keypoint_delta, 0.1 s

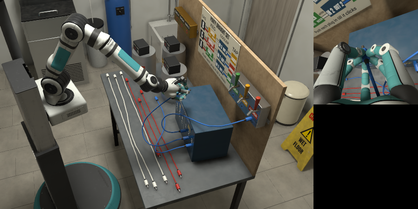R 151 1086 1281, 74 54 40, -42 84 -35, 12, tips 0 -16 142, 13 -4 141, 8 11 141, -8 10 141, -13 -5 141. Base. Camera 1452, 0 68 74, 100 0 0

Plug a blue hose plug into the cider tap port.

R535481468509501477519481488t500519487i471510475m483479480r518478478l528509476 B500500500
